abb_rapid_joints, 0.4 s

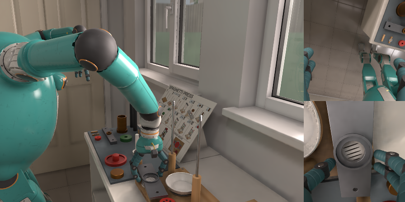R joints 75 98 -102 113 -92 48 49, 327 -457 50, 0 1 -100, -94 33 0, 63, tips 0 -40 146, 12 39 147, -12 40 146. L joints 86 80 -56 127 -76 95 -22, 358 234 287, 0 0 -100, 0 -100 0, 126, tips 0 75 145, 12 -74 147, -12 -74 147. Torso joints 473. Base. Camera -101 -1084 521, 55 79 -27, 82 -57 1
T_ROB_R: MoveAbsJ [75.1,98.4,-101.9,112.7,-91.8,48.0,49.1], vmax, fine, tool0;
T_ROB_R: g_MoveTo 62.6;
T_ROB_R: Set_thumb [0.0,-40.1,145.8];
T_ROB_R: Set_index [11.5,39.2,146.9];
T_ROB_R: Set_middle [-11.5,40.0,146.5];
T_ROB_L: MoveAbsJ [85.8,79.8,-55.6,126.6,-75.5,95.3,-21.7], vmax, fine, tool0;
T_ROB_L: g_MoveTo 126.1;
T_ROB_L: Set_thumb [0.0,75.1,145.4];
T_ROB_L: Set_index [11.5,-74.1,146.5];
T_ROB_L: Set_middle [-11.5,-74.1,146.5];
Set_torso [473.4];
Set_base [0.0,0.0,0.0];

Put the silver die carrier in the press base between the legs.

T_ROB_R: g_MoveTo 52.3;
T_ROB_R: Set_thumb [0.0,-38.0,144.8];
T_ROB_R: Set_index [11.5,31.9,147.0];
T_ROB_R: Set_middle [-11.5,32.7,146.5];
Set_base [0.1,-0.1,0.0];
